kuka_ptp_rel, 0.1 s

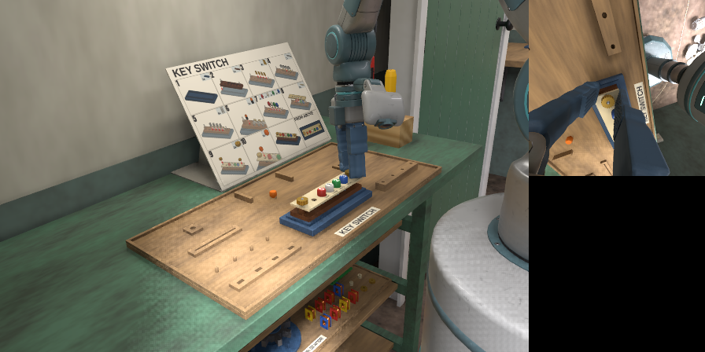R joints 2 35 116 3 39 -85, 472 -11 69, -17 4 -98, -97 17 18, 29. Torso joints 219. Camera -243 485 442, 85 -35 -40, -41 -91 -6

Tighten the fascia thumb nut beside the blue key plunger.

PTP_REL {A1 -0.80, A2 -0.03, A3 -0.15, A4 -2.57, A5 0.04, A6 -7.15}
